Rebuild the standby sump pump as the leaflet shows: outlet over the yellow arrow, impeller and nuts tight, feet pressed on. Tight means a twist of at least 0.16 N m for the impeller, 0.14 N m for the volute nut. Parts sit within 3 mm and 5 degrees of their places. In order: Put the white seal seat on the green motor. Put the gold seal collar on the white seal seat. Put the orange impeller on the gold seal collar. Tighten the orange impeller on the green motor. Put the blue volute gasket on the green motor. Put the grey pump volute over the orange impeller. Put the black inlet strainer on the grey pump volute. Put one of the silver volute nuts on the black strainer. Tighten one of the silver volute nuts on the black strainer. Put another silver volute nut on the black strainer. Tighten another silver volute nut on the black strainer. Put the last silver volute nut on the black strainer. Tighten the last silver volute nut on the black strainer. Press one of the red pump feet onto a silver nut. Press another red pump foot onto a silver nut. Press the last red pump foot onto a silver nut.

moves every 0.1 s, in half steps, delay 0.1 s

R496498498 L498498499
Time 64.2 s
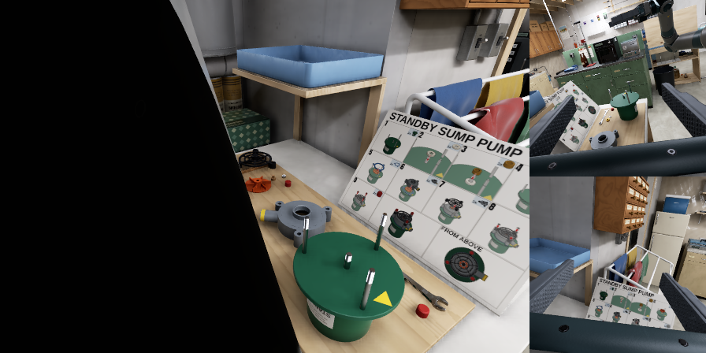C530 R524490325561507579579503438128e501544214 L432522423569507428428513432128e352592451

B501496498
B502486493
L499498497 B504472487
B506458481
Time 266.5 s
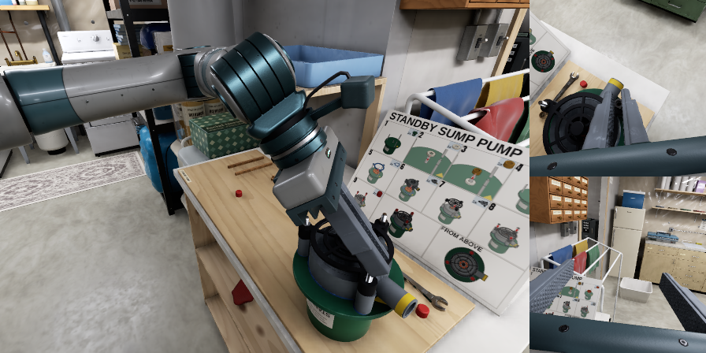C530 R562490259574507567567503426128e521543154 L536570309557580481469500405012e466527400

L496512501
L496512501
L496512501
L498510501
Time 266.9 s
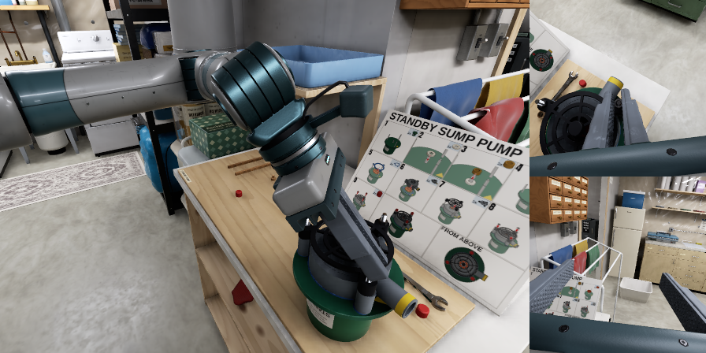C530 R562490259574507567567503426128e521543154 L536572309557580481469500405012e466529400

L498510501
L498508501
L498498501
hold
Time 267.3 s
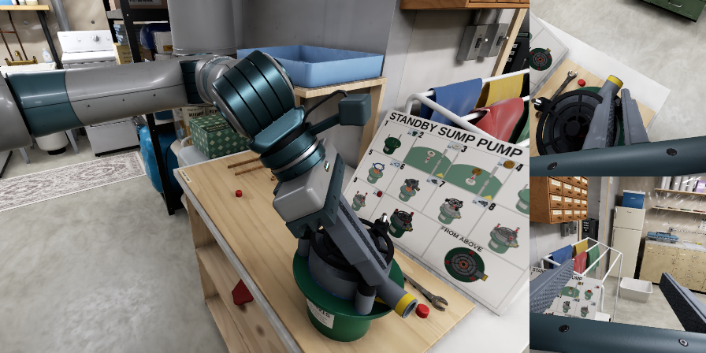C530 R562490259574507567567503426128e521543154 L537573309557580481469500405012e466530400

hold
hold
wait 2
L495498503501498498511
L495496503
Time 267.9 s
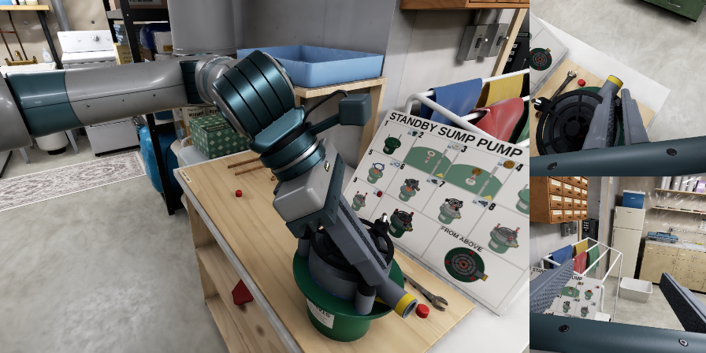C530 R562490259574507567567503426128e521543154 L537573309557580481469500405023e466530400

L496496501502498501500
L498496501501494504500
L498496499502488509500
L499498502504474516500
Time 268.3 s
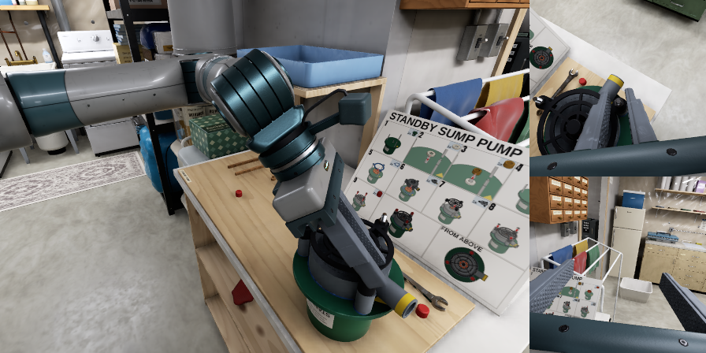C530 R562490260574507567567503426128e521543154 L536573310557581484472500404023e467529399

L499498502506462522500
L497500503504446532500
L495500505501436540500
L492500506498426545500
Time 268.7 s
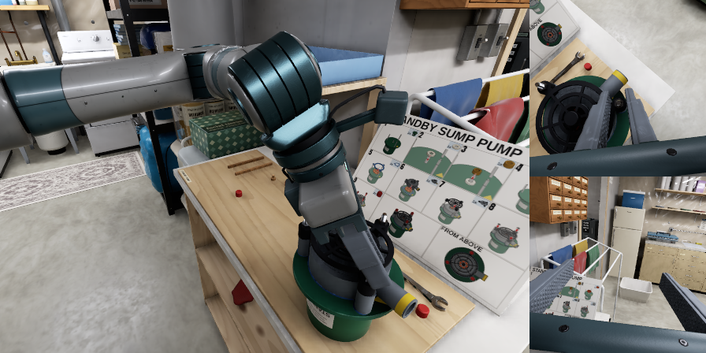C530 R562490259574507567567503426128e521543154 L537573310545589499498499400023e474524389

L488502505495422546500
L487502503489422547500e533486434
L487502501486426544500e522476450
L490500499482434536500e513478468
